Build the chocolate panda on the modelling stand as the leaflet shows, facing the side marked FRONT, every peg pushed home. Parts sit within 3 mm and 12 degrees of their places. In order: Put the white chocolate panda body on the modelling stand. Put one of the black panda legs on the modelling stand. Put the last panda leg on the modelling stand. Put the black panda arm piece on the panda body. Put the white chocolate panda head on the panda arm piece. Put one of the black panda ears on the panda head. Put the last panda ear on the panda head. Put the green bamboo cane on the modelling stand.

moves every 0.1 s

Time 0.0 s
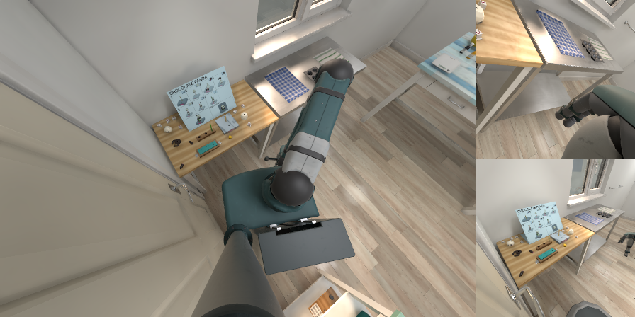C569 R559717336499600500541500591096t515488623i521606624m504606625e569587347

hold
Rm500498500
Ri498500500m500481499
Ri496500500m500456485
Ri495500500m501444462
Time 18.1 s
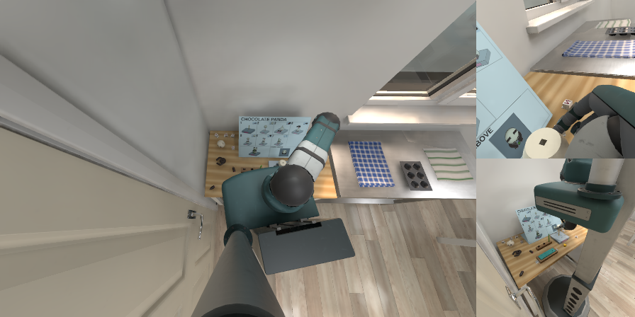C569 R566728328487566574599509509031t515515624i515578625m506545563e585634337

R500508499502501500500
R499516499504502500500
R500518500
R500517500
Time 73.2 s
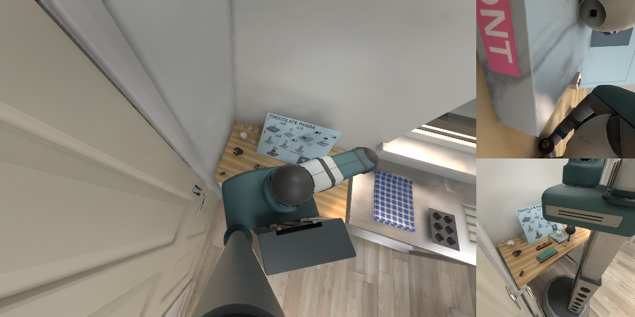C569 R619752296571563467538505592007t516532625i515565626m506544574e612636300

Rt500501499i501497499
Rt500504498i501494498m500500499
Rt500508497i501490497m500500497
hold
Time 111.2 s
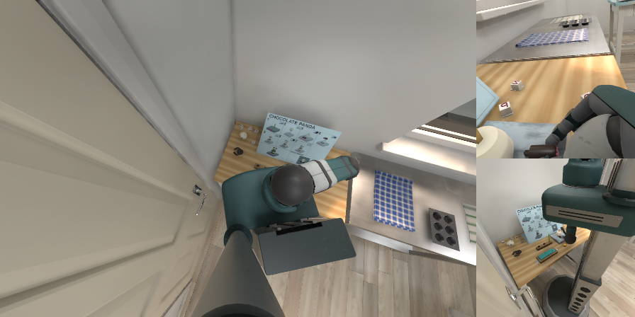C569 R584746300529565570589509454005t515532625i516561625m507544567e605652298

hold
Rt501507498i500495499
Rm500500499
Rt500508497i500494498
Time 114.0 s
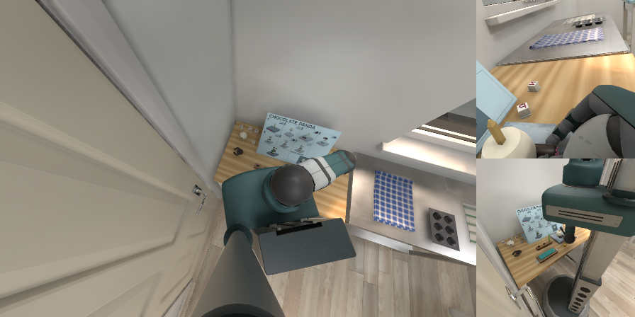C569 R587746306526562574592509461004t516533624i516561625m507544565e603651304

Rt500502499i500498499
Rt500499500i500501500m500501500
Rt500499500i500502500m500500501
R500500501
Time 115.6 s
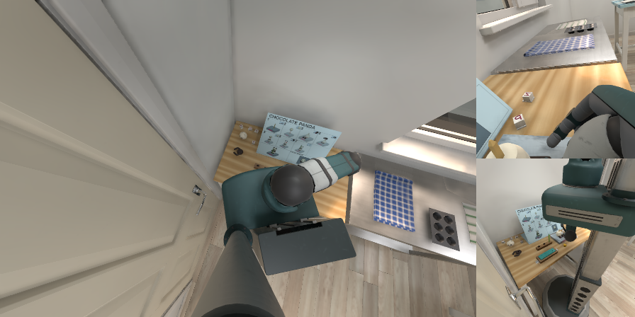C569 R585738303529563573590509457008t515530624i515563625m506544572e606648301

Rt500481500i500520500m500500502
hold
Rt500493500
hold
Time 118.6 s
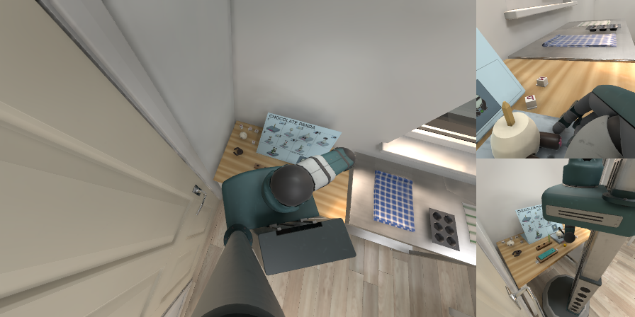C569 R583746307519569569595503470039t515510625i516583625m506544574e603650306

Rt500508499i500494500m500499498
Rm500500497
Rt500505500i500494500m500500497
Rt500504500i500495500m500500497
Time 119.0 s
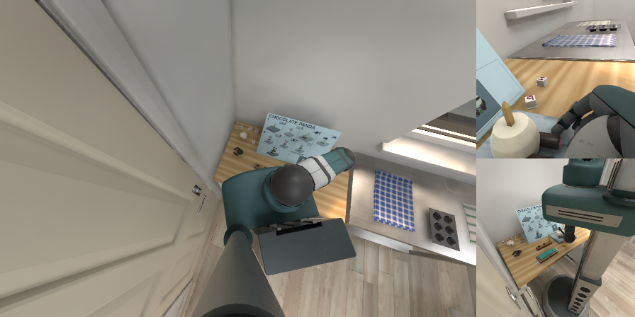C569 R583746307519569569595503470030t515517624i516579625m506544572e602650306

Rt500497501i499500500m500500503
hold
Rt500496500i499503500
R500500501i499503500
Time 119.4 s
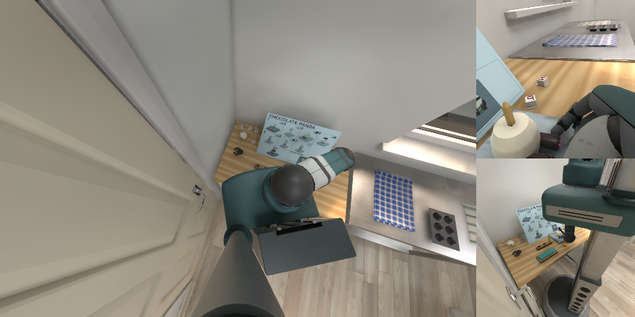C569 R583746307519569569595504470031t515515625i516578625m506544574e603650306

hold
Ri499503500
R500500501500499500500
Ri499503500
R501501501
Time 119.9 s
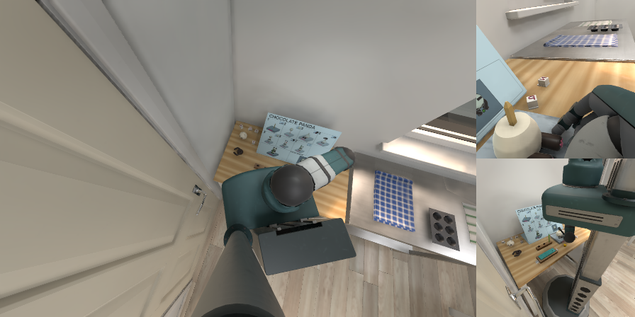C569 R583745307519569569596503471032t515515624i515579625m506544574e602649307

hold
hold
Rt500497500i499505500
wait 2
Ri499505500
R500499500
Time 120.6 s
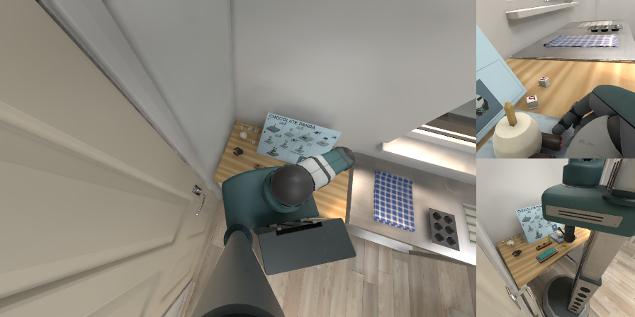C569 R583745307519569569596503471035t515512624i515581625m506544574e602649307

R499491497500501500500i500505500
R497483493500502500500i500502500
R495480490500504500500i501498500
R495482489500504500500i501497500
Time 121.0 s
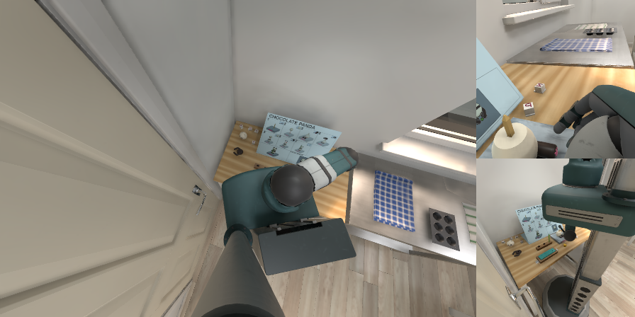C569 R582739305521570569595503468038t515512624i515585625m506544574e604647305

R497489493500503500500
hold
Ri500499500
hold
Rt500506500i500494500
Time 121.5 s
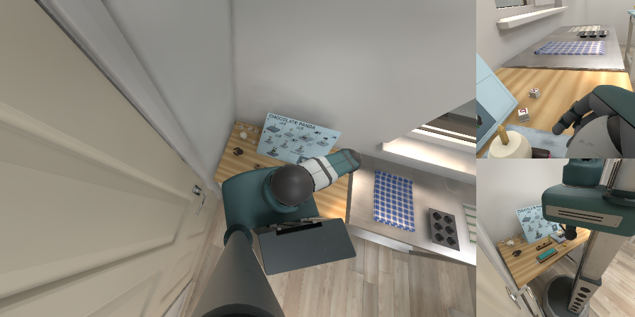C569 R581737303523570568594503465036t515511624i515582625m506544574e605647304

Rt500512500i500488500
Ri500488500
Rt500510500i500488500
Rt500509500i500489500
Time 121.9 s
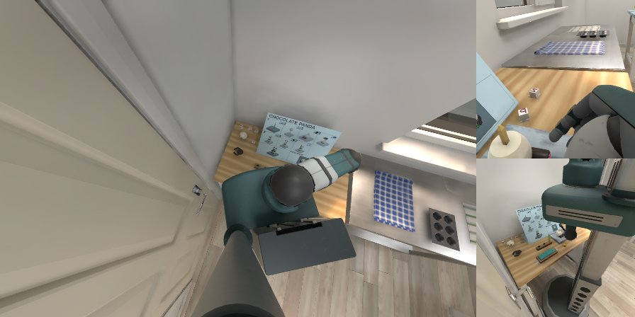C569 R581737303523570568594503465019t515523624i515569625m506544574e605647304

Rt500509500i500495500
Rt500503500i500495500
Rt500503500i500498500
Rt500502499i500496499
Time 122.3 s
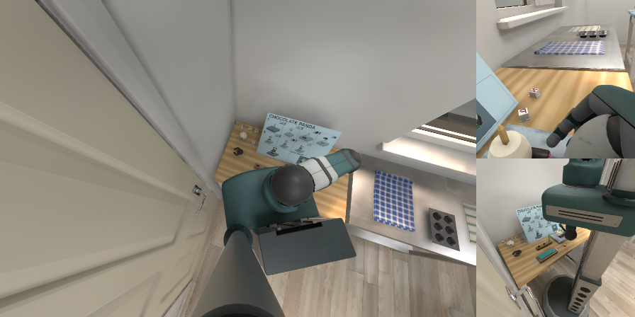C569 R581737303523570568594503465009t515529624i515562626m506544574e605647304

Rt501512497i502488496m500500498
Rt500503499i500496499m500499500
Rt500508498i501492498m500500498
Rt501512496i502489496m500500497
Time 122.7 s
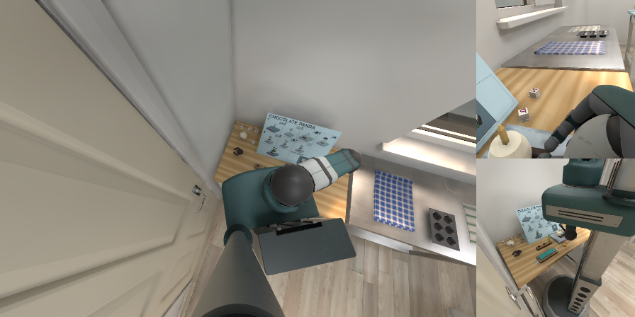C569 R581737303523570568594503465000t516536623i516555624m506543573e605647304

Rt500496502i499507502m500500501
Rm500500502
R500499500
Ri499504501
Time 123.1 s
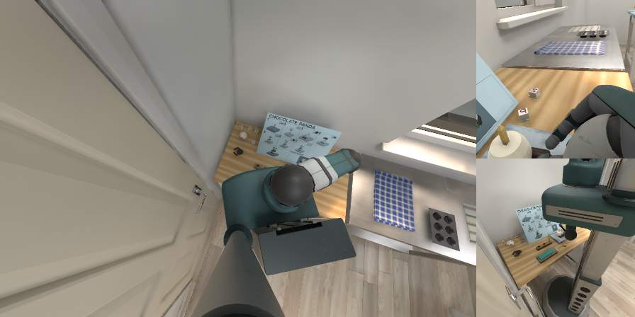C569 R581737303523570568594503465004t516533624i516561625m506544574e605647304

hold
R499502499
R499509496498501501500
R498516493496501502500
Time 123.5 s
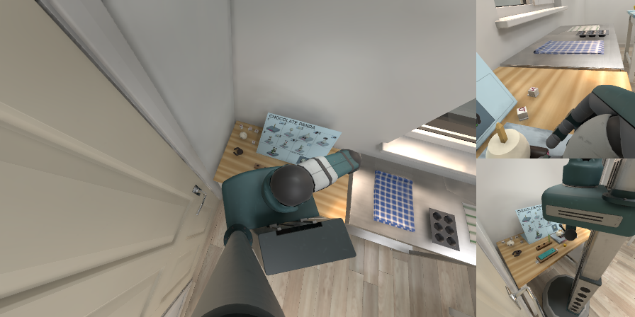C569 R581738302523571567594503465005t516532625i515561626m506544574e605648303

R499518494
R500516497498500501500
R502511502499499500500
R502506506499497500500
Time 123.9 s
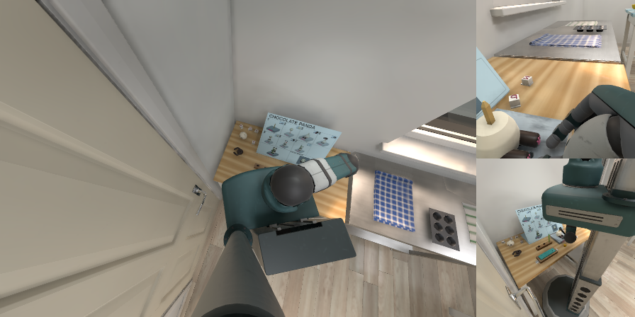C569 R581745301522573565593503465005t516532625i515561626m506544574e605651301

R502503506
R502500505500498500500
R502500505500498500500
R502500504
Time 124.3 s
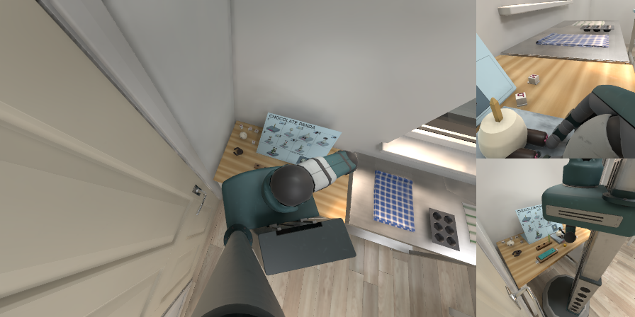C569 R581745303520573565595503468005t516532625i515561625m506544574e604650303

hold
Ri500501500
hold
hold
R498492496500502500500
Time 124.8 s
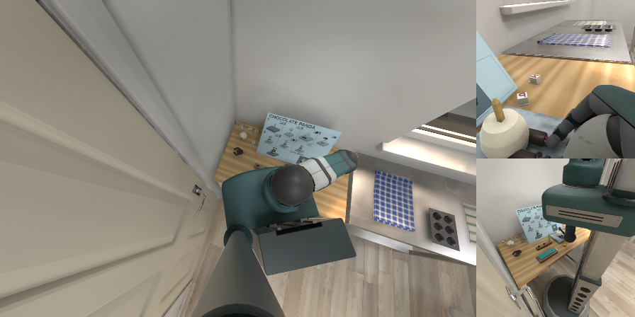C569 R582745304519573565595503469005t515532625i515561625m506544574e604649304

R496484491500504500500i500501500
R495480490501504500500
R495480492501504500500
R497487496
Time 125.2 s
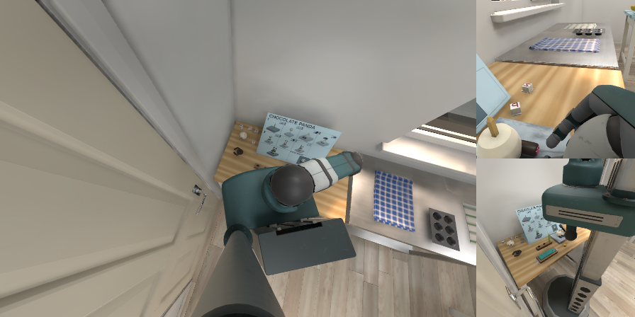C569 R580738300522573565593504463006t515532625i516562625m506544574e607647301

R500496499
hold
hold
hold
hold
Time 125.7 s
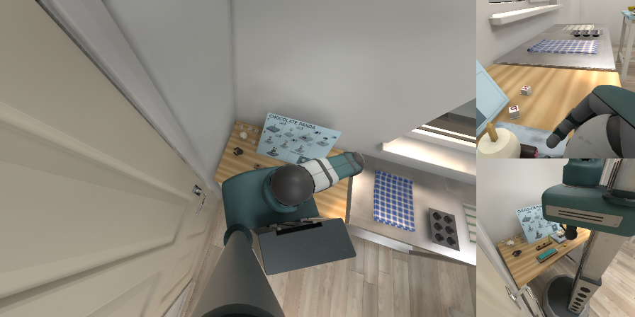C569 R580737300523573565593504463006t515532625i516562625m506544574e607647300

R488494514499489501500t500488500i500512500
R475489529498478502500t500476500i500523500
R467486539498471503500t500471500i500529500
R463485543499469503500
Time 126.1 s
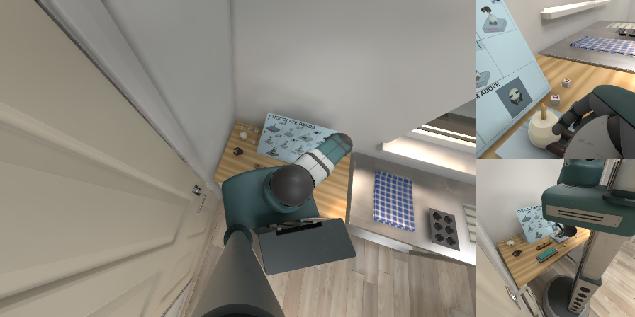C569 R568732312499575566600506495042t515508625i515587626m506544574e598643319

R461486543501469502500
R460487543502470502500
R458489544504472501500
R457491544506474502500
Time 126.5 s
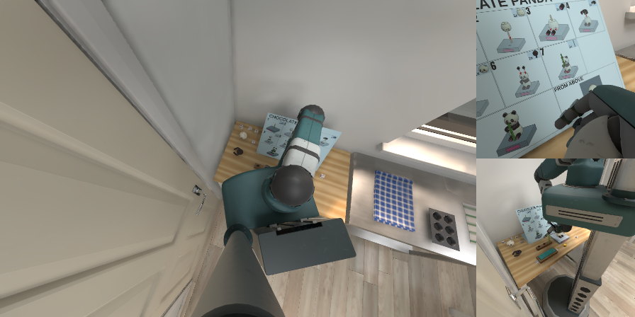C569 R550727331469572562592507538052t515501625i515592625m506544574e571633346

R456493543510478503500
R456495541513481504500
R456496542513483505500
R458496544511485504500
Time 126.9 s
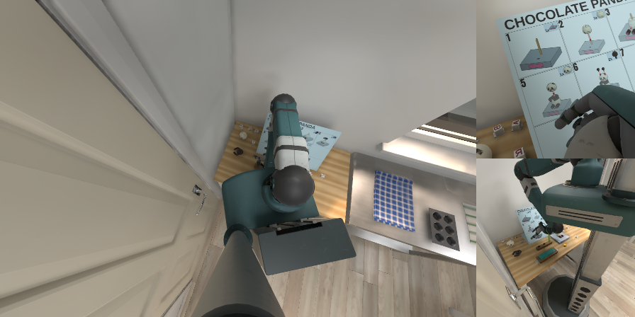C569 R531724349448559562578503563052t515501625i515592625m506544574e543628355

R462494548506486501500
R468489552499487496500
R478485553490488490500
R487483548485489487500
